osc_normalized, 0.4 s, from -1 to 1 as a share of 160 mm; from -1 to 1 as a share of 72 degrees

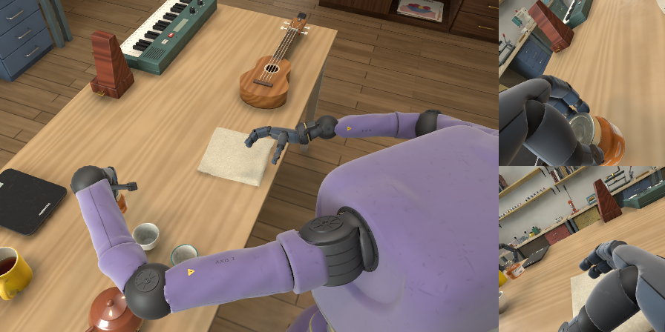R 541 164 92, -35 86 -36, 92 38 0, 83, tips 17 -9 105, 26 90 106, 7 90 106. L 539 591 113, 0 1 -100, -99 12 1, 42, tips 16 -11 106, 26 -68 107, 7 -68 107. Camera -148 547 962, 57 -29 -77, -41 -91 3

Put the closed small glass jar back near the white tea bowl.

[0.000, 0.000, 0.000, 0.000, 0.000, 0.000, -1.00, 0.000, 0.000, 0.000, 0.000, 0.000, 0.000, 0.000, 0.000, 0.000, -0.008, 0.335, -0.065, 0.003, -0.007, 0.210, 0.34, 0.000, 0.000, 0.000, 0.000, 0.000, 0.000, 0.000, 0.000, 0.000]
